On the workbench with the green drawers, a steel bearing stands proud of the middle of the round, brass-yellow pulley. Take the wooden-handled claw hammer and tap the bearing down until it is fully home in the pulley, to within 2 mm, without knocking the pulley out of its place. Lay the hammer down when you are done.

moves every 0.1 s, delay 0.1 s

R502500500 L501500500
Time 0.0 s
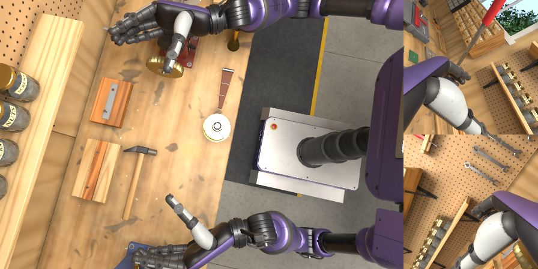C581 R454676345443488418418504557168t526482716i537682718m507683719r478684713l451681680e609752439 L465699211413487547548489587168t526518716i537318718m507317719r478316713l451319680e622797180

R501498500e496499493 L501498500e493499514
R501493500e496503481 L502493500e496499536
R502487499e496502474 L502487499e497494550
R503480499e497497471 L502481499e497487554
R502476499e496492470 L502477500e495480554
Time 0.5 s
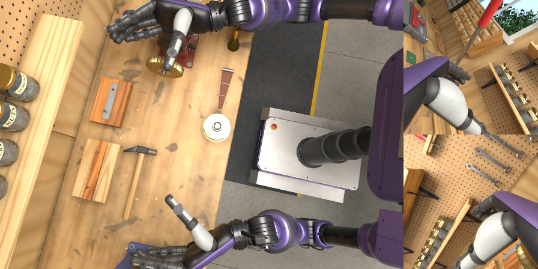C581 R454672346444488418417504556168t526482716i537682718m507683719r478684713l451681680e609753434 L465695211413487548549489586168t526519716i537318718m507317719r478316713l451319680e623796190

R501472499e495488470 L502474500e492477554
R501475499e495486473 L502475499e492476548
R502478499e497485478 L502478500e494475539
R502480499e498484481 L501479499e495475533
R501479499e497482482 L501479499e495474531
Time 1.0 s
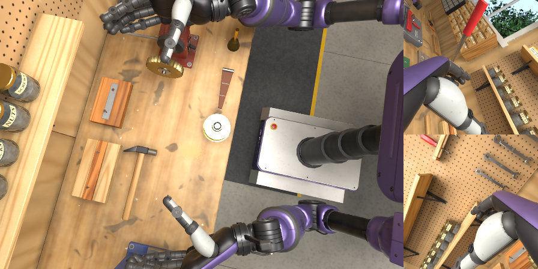C581 R454659345444488418417504556168t526481716i537682718m507683719r478684713l451681680e609748421 L465683212413487548549489586168t526519716i537318718m507317719r478316713l451319680e623785211

R501479499e497481483 L501479499e495473529
R501479499e497480484 L502480499e495473528
R501479499e496480485 L502480500e494473527
R501479499e496480485 L501480499e493473526
R501481500e497480486 L501481499e493472525
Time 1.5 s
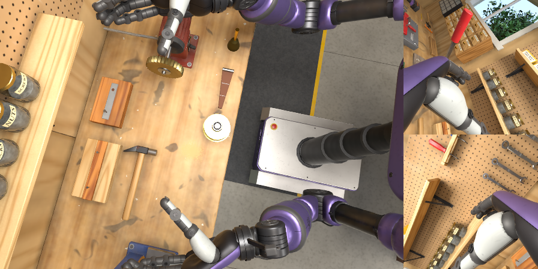C581 R454647345444488418417504556168t526481716i537682718m507683719r478684713l451681680e610739414 L465670212413487547549489587168t526519716i537318718m507317719r478316713l451319680e624772223

R501480500e496479485 L501479500e493471525
R502479500e496479485 L501480500e493471526
R502479500e496479485 L501480499e493470526
R501480499e496479482 L502480499e493469528
R501481499e496479481 L502481499e494468530
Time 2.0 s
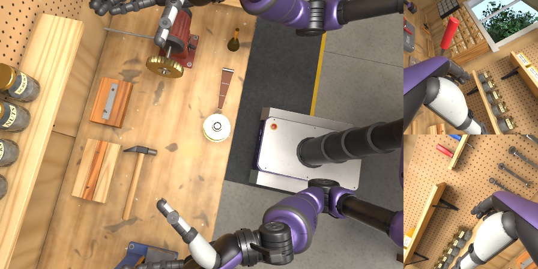C581 R454636346444488418418504556168t526481716i537682718m507683719r478684713l451681680e611730406 L465659212413487547549489587168t526519716i537318718m507317719r478316713l451319680e624759233

R502486498e498481482 L501486499e497469529
R501492500e498488482 L501493500e496476527
Re496494485 Le494485523
hold
hold
